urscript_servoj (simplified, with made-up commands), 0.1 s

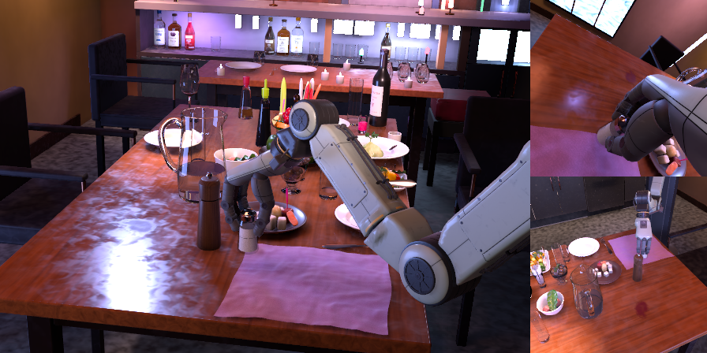R joints 7 30 95 10 -89 -14, 731 -28 99, 0 0 -100, 98 18 0, 29, tips 20 31 148, 27 79 150, 5 78 150, -16 73 145. Torso joints 533. Camera -129 836 639, 65 -68 -34, -72 -70 4
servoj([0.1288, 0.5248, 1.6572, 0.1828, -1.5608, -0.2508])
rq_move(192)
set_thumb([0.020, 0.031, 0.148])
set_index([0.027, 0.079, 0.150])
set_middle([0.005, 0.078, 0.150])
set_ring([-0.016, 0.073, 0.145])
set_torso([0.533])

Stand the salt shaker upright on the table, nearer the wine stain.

servoj([0.0399, 0.5663, 1.5819, 0.1336, -1.5093, -0.1831])
rq_move(224)
set_thumb([0.022, 0.049, 0.144])
set_index([0.026, 0.067, 0.147])
set_middle([0.005, 0.072, 0.148])
set_ring([-0.016, 0.074, 0.146])
